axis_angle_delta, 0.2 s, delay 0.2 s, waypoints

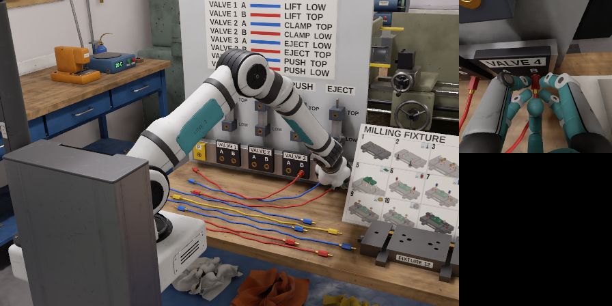R 789 -217 63, 72 9 -69, -55 -54 -64, 24, tips 0 -25 147, 23 -7 147, 9 12 147, 12 -17 93, -13 -5 146. Base. Camera -719 -664 799, 81 45 -38, 47 -88 -3

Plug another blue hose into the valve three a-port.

position: -0.9 -0.5 2.0; gripper: 2.4; thumb: 0.0 0.0 0.0; index: 0.0 0.0 -0.1; middle: 0.0 0.0 0.0; ring: 0.0 0.0 0.1; little: 0.0 0.0 0.0
base: 0.0 0.0 0.0
